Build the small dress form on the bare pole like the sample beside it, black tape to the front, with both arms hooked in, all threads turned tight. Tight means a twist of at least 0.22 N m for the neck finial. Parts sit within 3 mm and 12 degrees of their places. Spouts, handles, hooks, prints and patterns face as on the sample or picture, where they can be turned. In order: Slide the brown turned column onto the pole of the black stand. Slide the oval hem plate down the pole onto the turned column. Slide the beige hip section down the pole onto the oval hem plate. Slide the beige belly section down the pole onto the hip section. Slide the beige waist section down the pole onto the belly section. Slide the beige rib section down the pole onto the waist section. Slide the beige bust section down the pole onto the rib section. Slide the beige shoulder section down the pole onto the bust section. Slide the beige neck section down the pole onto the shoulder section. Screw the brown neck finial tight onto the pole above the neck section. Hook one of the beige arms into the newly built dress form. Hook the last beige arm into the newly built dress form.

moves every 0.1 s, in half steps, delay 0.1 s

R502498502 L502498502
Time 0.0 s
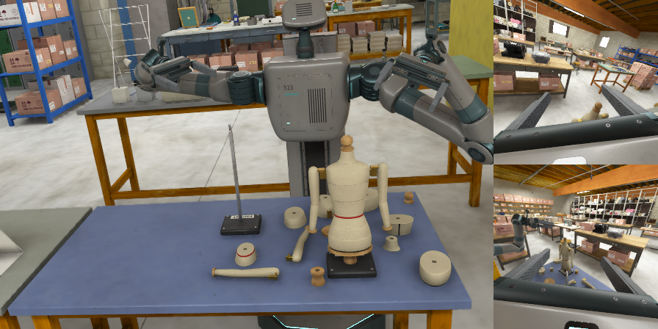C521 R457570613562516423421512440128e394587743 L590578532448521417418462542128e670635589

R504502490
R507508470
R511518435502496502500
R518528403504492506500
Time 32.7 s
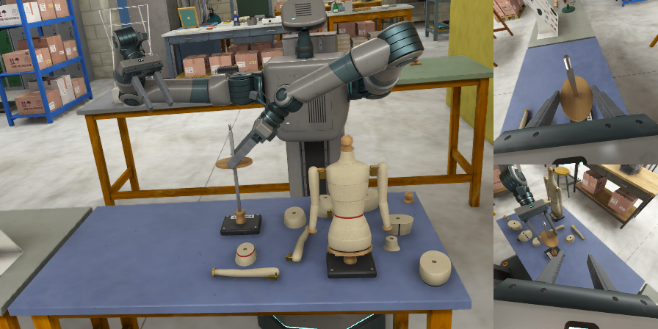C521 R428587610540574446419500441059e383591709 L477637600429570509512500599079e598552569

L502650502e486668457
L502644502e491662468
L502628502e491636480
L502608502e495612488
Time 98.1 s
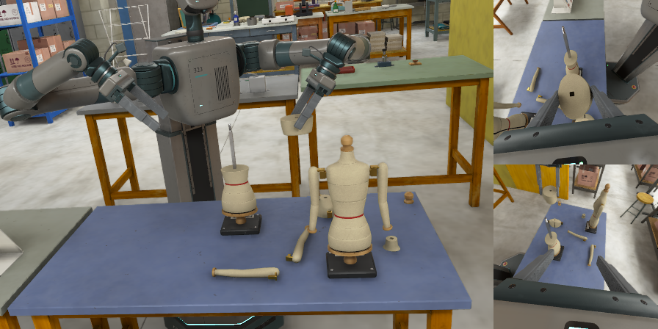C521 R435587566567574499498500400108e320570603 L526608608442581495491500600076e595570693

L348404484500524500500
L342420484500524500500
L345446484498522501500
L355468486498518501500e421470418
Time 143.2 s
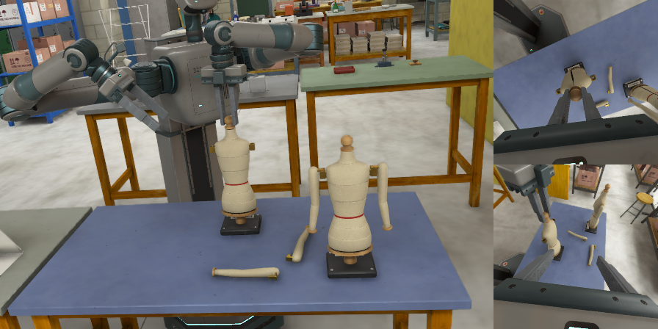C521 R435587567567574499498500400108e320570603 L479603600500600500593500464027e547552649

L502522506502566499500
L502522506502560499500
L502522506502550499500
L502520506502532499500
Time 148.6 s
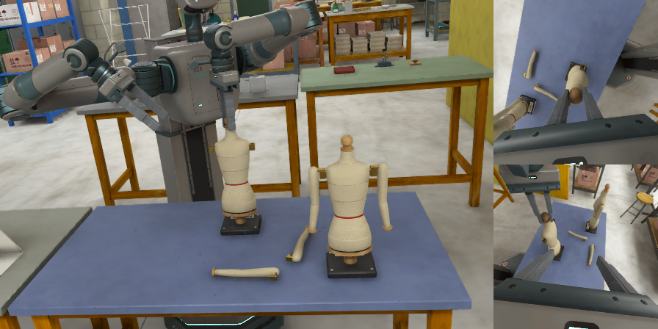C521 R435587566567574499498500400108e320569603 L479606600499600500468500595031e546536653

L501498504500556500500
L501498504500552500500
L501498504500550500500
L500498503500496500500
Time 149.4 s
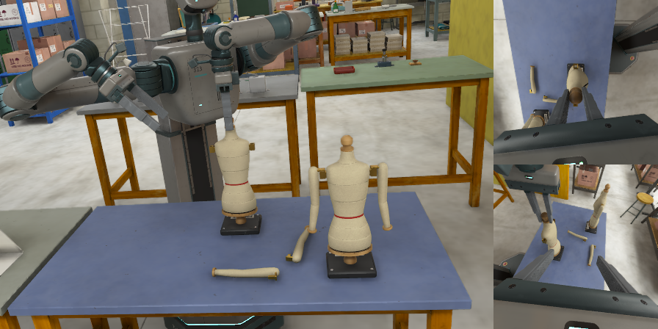C521 R435587567567574499498500400108e320569603 L478606600500600500495500600031e546540652

L501498504500534500500
L501498504500570500500
L501498504500600500500
L501498504500608500500
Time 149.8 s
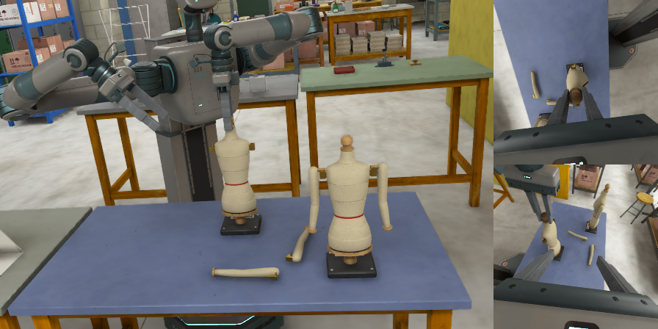C521 R435587566567574499498500400108e320569603 L478606600500600500515500599031e546541652

L501498504500596500500
L501498504500578500500
L501498504500550500500
hold
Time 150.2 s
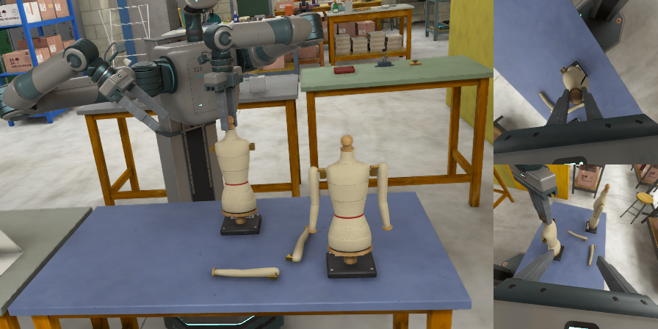C521 R435587566567574499498500400108e320569603 L479606600500600500561500579031e547545651

hold
hold
hold
hold
L501498504500534500500
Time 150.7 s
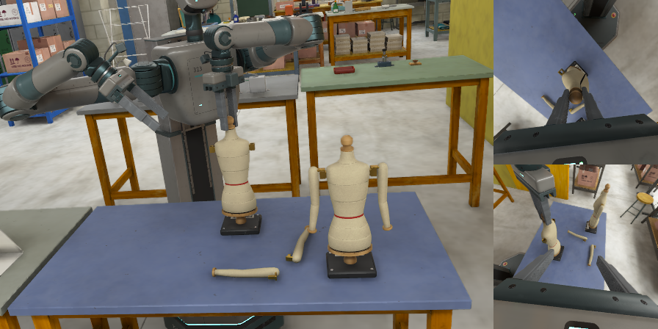C521 R435587566567574499498500400108e320569603 L479606600500600500567500574031e547546650

L501498504500570500500
L501498504500598500500
L501498504500608500500e498518494
L501498504500596500500
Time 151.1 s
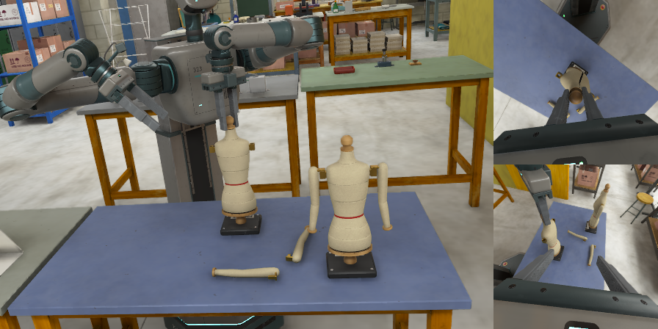C521 R435587566567574499498500400108e320569603 L479606600500600500585500553031e547548650

L501498504500578500500
L501498504500550500500
hold
hold
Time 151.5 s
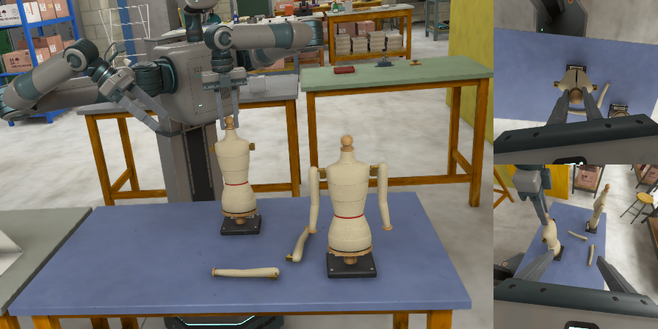C521 R435587566567574499498500400108e320570603 L479606600500600500599500510031e548549650

hold
hold
hold
L501506504500522500500
L501512504500544500500
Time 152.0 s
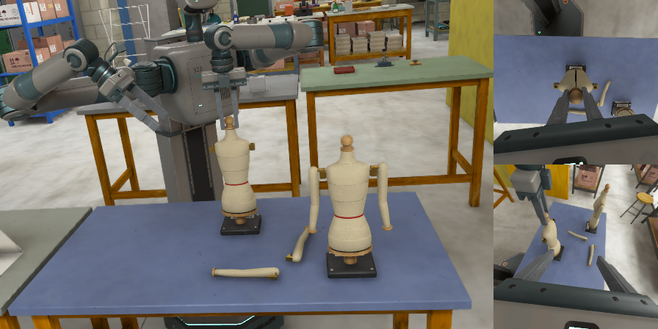C521 R435587566567574499498500400108e320570603 L479606600500600500600500506031e548550650

L501514504500562500500
L501514504500566500500
L501514504500560500500
L501514504502550499500
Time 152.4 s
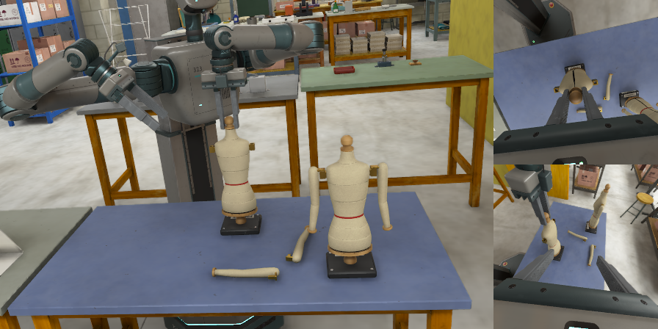C521 R435587567567574499498500400108e320569603 L479606600500600500598500479031e548551649

L501514504502532499500
hold
hold
hold
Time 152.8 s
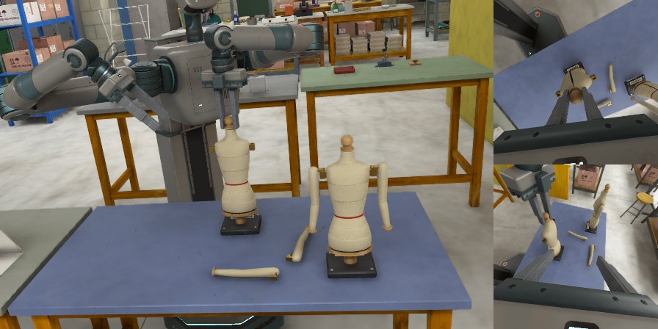C521 R435587567567574499498500400108e320570603 L479606600500600500591500459031e548552649

hold
L501498502500500500500
hold
hold
hold
L500498503
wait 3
L500498503500500500518
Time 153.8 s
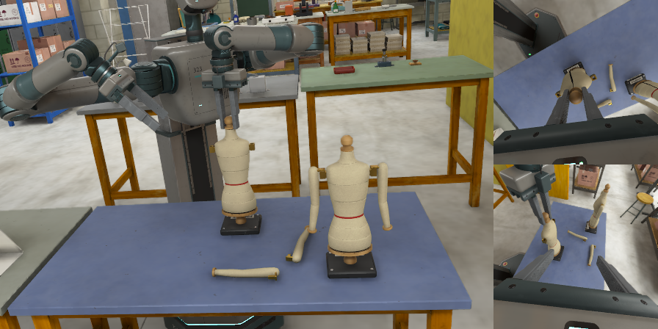C521 R435587566567574499498500400108e320570603 L479606600500600500591500458031e548552649

hold
hold
L501502504500472500500
L500510506500426500500
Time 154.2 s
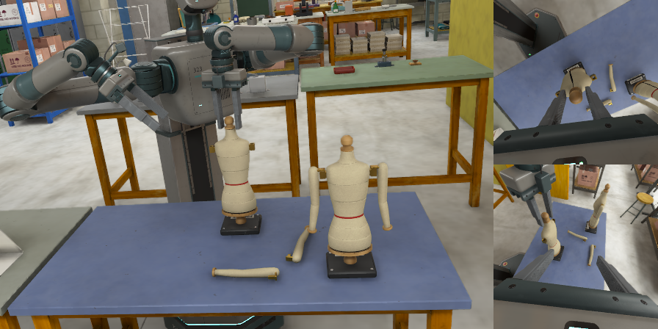C521 R435587566567574499498500400108e320570603 L479606600500600500591500458049e548552649

L500512506500384500500
L498508504500360500500
L500504503500352500500
L498500501500348500460
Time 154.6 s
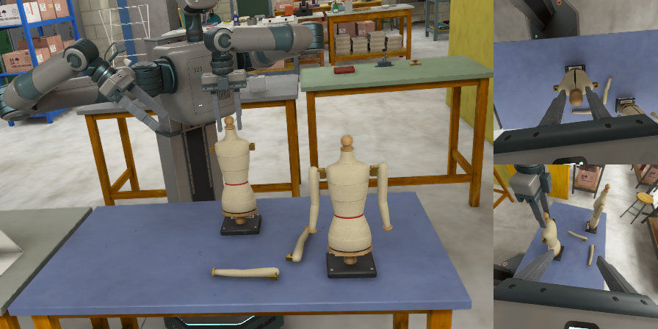C521 R435587566567574499498500400108e320570603 L479608601500600500600500506049e548551649

L498498501498376501460
L500498503498420501460
L500498503498462501490
L501500504501484502490
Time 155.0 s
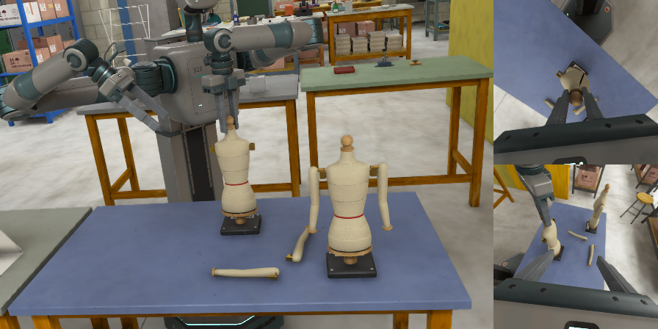C521 R435587566567574499498500400108e320570603 L479608600500600500573500568032e547548650

L501502504500506500490
L501506504500530500500
L501508504500552500500
L501508504500566500500
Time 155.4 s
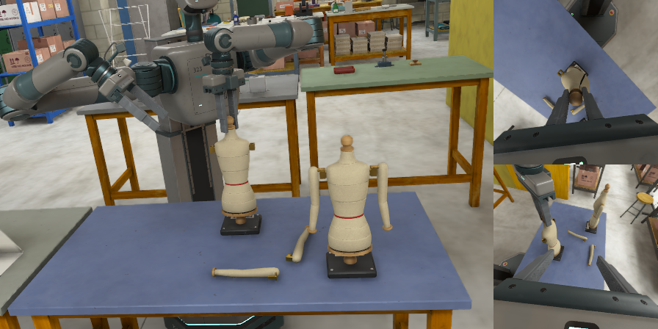C521 R435587566567574499498500400108e320570603 L479608600500600500572500569032e548548650

L503508503500566500500
L503508503502558499500
L503508503502544499500
hold
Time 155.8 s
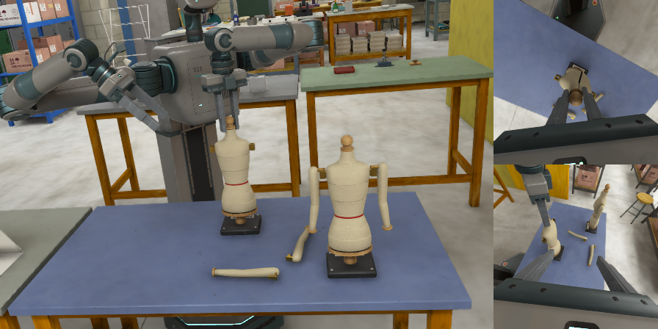C521 R435587567567574499498500400108e320570603 L479608600500600500590500544032e548550650

L501510502500516500500
hold
hold
hold
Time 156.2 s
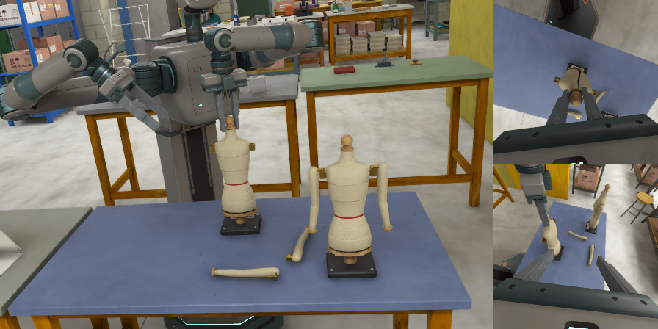C521 R435587567567574499498500400108e320570603 L479608600500600500594500535032e548550649

L503502503500504500517
L504494502500502500500
L504486502500484500500e498484504
L500472503500460500491
